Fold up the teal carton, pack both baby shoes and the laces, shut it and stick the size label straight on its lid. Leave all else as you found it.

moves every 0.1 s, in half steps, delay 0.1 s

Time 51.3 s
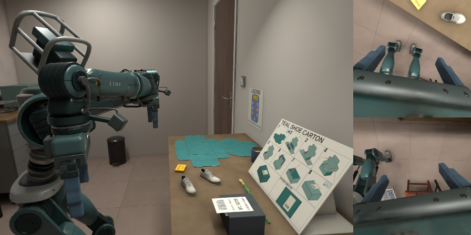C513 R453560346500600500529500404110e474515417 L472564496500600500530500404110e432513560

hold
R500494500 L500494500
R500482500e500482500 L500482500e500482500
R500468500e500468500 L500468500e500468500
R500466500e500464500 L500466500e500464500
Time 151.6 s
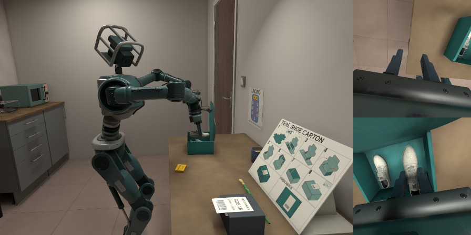C513 R535605570517598499496500400024e500530504 L526585653513599498495499400040e462513700

R503568500
R501560498
R500552500
R500544500e502518514
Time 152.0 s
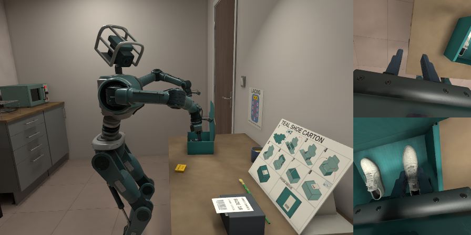C513 R536618570516599499496500400024e500538506 L526585653513599498495499400040e462513700

R500536500
R501520498
R500506500
hold
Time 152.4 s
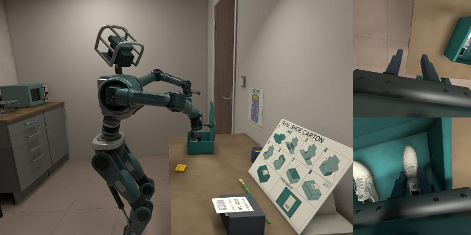C513 R536624570516599499496500400024e501540507 L526585653513599498495499400040e462513700

R500500500
R500500500500500500514
hold
hold
hold
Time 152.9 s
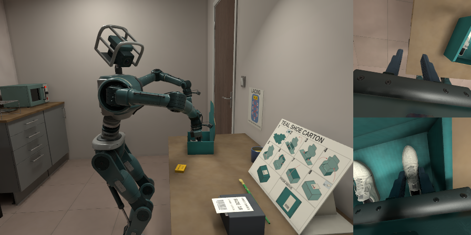C513 R536624570516599499496500400037e501540507 L526585653513599498495499400040e462513700

R500494500
R500468500
R499436502
R498416503500498500500
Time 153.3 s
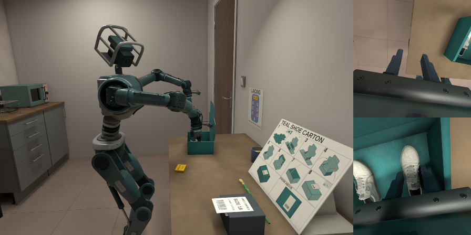C513 R536620570516599499496500400038e501537506 L526586653513599498495499400040e462513700

R494414498500494500536
R485426480500484500500e489454463
R475440458500472500500e480456442
R466460430500458500500
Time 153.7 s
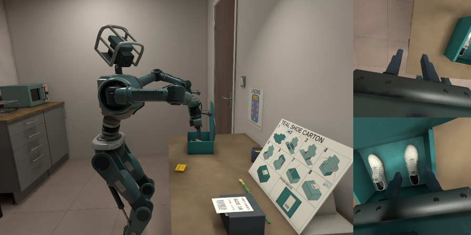C513 R533604568517599501504500400056e498527498 L526586653513599498495499400040e462513700

R458480407499448502500
R453494393499440502500
R451500392500438500500
R451508395500436500500e416502397
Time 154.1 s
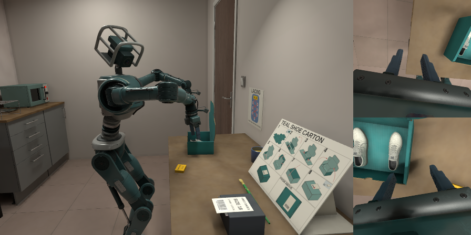C513 R524599548515599507541500409074e485526475 L526585653513599498495499400040e462513700

R452516401500436500500e416506414
R454524409499436502500
R455532415499434502500
R457540419500436500500
